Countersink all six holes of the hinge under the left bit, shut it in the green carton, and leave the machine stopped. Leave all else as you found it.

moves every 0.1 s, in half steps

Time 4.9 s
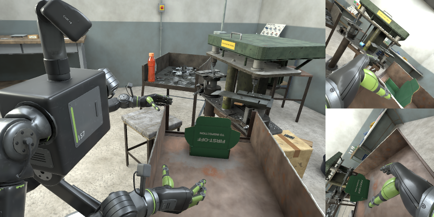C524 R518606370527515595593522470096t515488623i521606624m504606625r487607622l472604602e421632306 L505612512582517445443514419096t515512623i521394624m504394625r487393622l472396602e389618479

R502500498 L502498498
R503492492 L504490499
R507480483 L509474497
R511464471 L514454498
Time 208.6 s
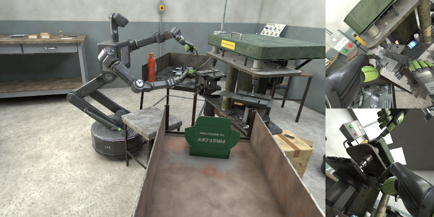C524 R572610660598511481513401506000t515541624i517552626m506545563r490544556l478542551e456625627 L557580688514599500401514502000t533422595i529390621m506460564r490462559l478463555e495552759

hold
hold
hold
hold
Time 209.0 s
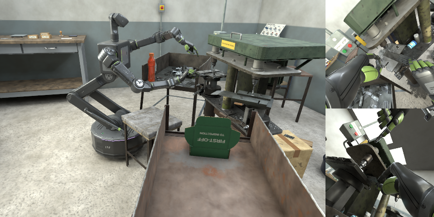C524 R572610660598511481513401506000t515541624i517552626m506545563r490544556l478542551e456625627 L557580688514599500401514502000t533422595i529390621m506460564r490462559l478463555e495552759

hold
hold
hold
hold
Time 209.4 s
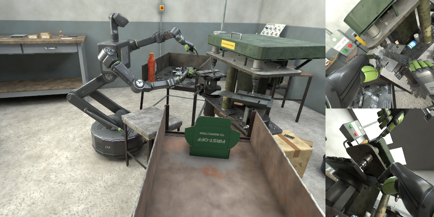C524 R572610660598511481513401506000t515541624i517552626m506545563r490544556l478542551e456625627 L557580688514599500401514502000t533422595i529390621m506460564r490462559l478463555e495552759

hold
hold
hold
hold
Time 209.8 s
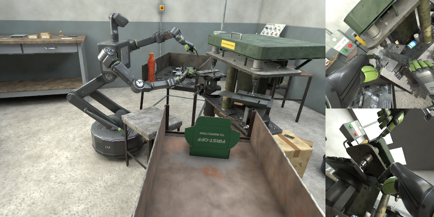C524 R572610660598511481513401506000t515541624i517552626m506545563r490544556l478542551e456625627 L557580688514599500401514502000t533422595i529390621m506460564r490462559l478463555e495552759

hold
hold
hold
hold
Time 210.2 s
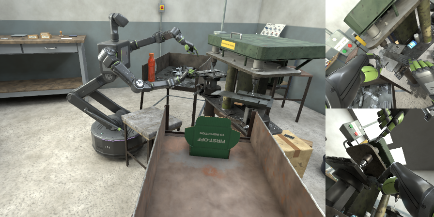C524 R572610660598511481513401506000t515541624i517552626m506545563r490544556l478542551e456625627 L557580688514599500401514502000t533422595i529390621m506460564r490462559l478463555e495552759

hold
hold
hold
hold
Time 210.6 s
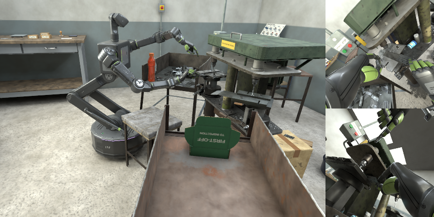C524 R572610660598511481513401506000t515541624i517552626m506545563r490544556l478542551e456625627 L557580688514599500401514502000t533422595i529390621m506460564r490462559l478463555e495552759

hold
hold
hold
hold
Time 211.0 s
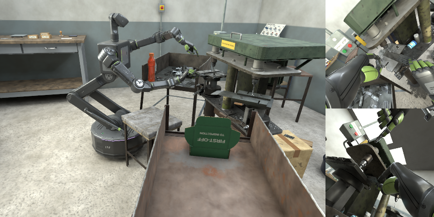C524 R572610660598511481513401506000t515541624i517552626m506545563r490544556l478542551e456625627 L557580688514599500401514502000t533422595i529390621m506460564r490462559l478463555e495552759

hold
hold
hold
hold
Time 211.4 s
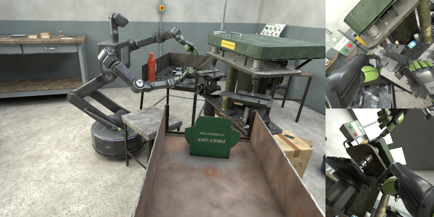C524 R572610660598511481513401506000t515541624i517552626m506545563r490544556l478542551e456625627 L557580688514599500401514502000t533422595i529390621m506460564r490462559l478463555e495552759

hold
hold
hold
R498498502504496501500
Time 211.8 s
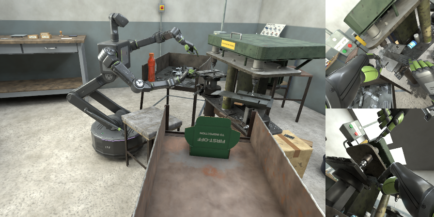C524 R572610660598512482513401506000t515541624i517552626m506545563r490544556l478542551e456625627 L557580688514599500401514502000t533422595i529390621m506460564r490462559l478463555e495552759

R497496504508492499500
R498496502506492499500
R501498504504494499500
R507498505t501520491
